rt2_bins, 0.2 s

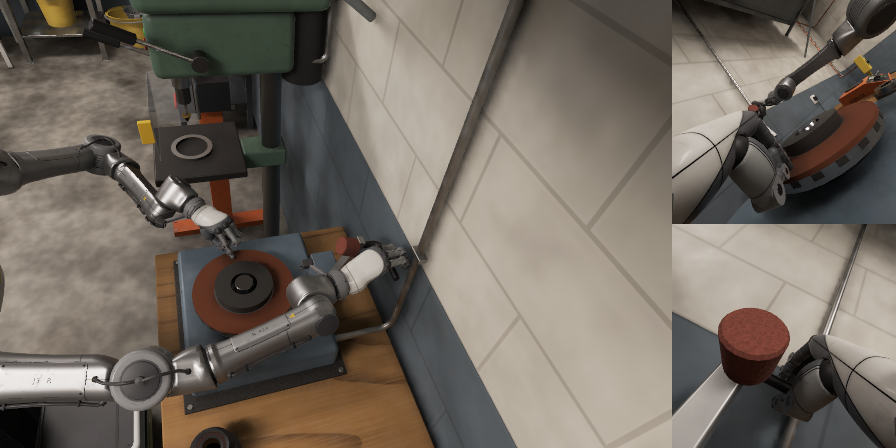R 1008 -168 198, 83 21 -52, 53 0 85, 15, tips 16 35 134, 24 66 136, 7 66 136, -11 67 131. L 656 50 51, 41 -50 -76, -48 59 -65, 0, tips 23 -48 86, 19 -50 134, 6 -47 80, -11 -43 71. Camera 612 -715 998, 27 63 -73, 95 -29 10

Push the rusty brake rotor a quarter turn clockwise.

0 128 128 128 128 128 128 219 128 128 128 128 128 128 128 128 128 128 128 128 135 128 128 128 128 128 255 128 128 128 128 128 128 128 128 128 128 128 128
